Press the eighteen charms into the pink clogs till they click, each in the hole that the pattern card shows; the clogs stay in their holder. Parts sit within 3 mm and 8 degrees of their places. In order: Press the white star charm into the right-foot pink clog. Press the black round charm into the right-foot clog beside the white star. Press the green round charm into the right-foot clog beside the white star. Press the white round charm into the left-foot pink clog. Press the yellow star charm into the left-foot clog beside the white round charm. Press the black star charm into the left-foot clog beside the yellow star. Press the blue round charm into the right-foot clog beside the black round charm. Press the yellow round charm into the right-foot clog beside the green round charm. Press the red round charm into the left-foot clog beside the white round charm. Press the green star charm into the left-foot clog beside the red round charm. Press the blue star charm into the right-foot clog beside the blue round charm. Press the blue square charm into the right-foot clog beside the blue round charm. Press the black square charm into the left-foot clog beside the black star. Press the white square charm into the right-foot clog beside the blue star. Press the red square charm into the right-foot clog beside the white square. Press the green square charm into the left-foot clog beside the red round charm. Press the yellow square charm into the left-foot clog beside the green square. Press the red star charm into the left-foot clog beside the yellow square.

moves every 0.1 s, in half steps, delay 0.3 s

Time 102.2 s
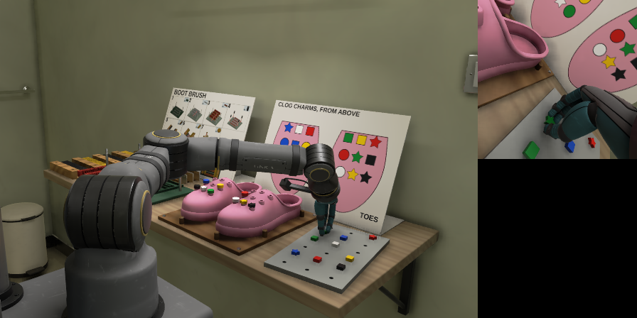C514 R553603494500600500551500586010t512526605i520550605m506547605e465552463

R461440506500514500500e450480502
R438426510500520500500e423478500
R417418515500528500500e401478496
R405414517500532500500e388482489
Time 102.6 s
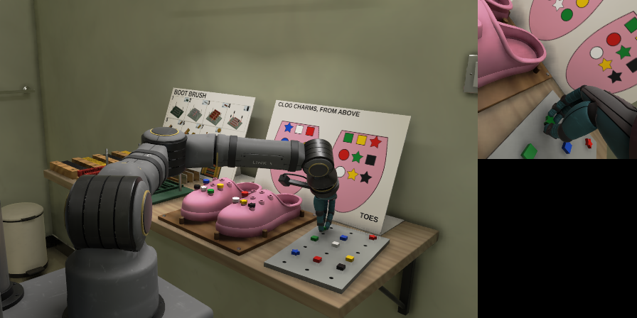C514 R552600495500600500553500585010t513526605i520550606m506548605e463550463

R399418517500534500500e387488482
R397422518500536500500e395494477
R392428518499538502500e398504471
R387436520499538502500e402512466
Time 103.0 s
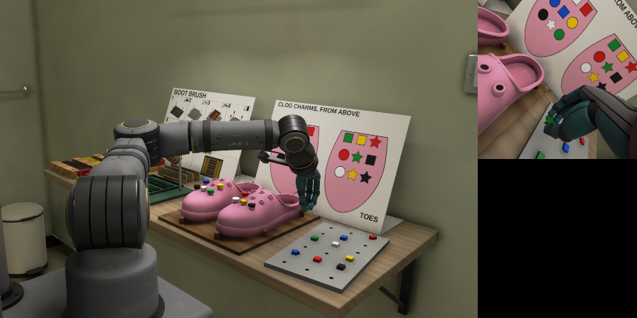C514 R541587497500600500564500577010t513526605i520550606m506548605e449547463

R395458517499536502500e417526470
R415488514500528500500e433534474
R445516509500520500500e452530479
R473530504e471526487
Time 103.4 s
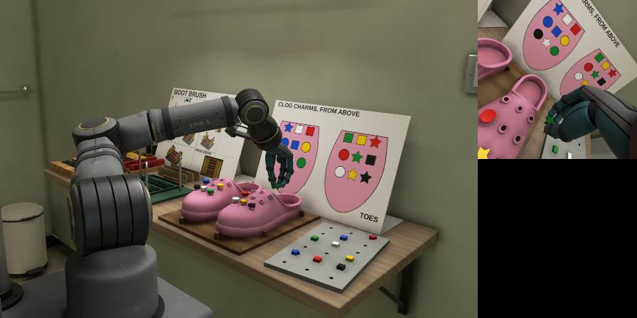C514 R523575500500600500578500562010t513526605i520550606m506548605e432547459

R491528501
R500518500
R503508499
hold
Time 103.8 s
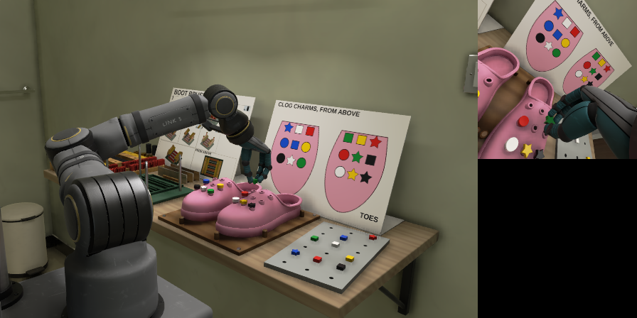C514 R511575502500600500586499551010t513526605i520550606m506548605e422552455

hold
R503512499
R505526498
R505532498
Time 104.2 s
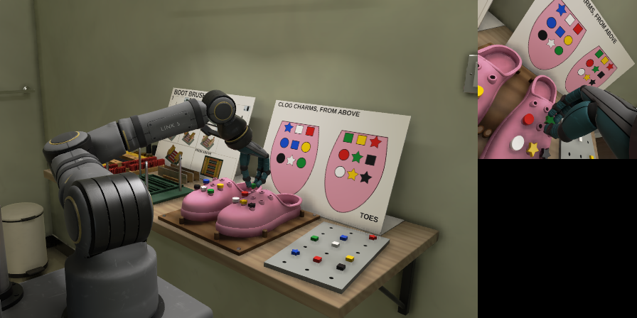C514 R511578502500600500586500551010t513526605i520550606m506548605e422553455

R505528498
R503520499t500508497
R502514501
hold
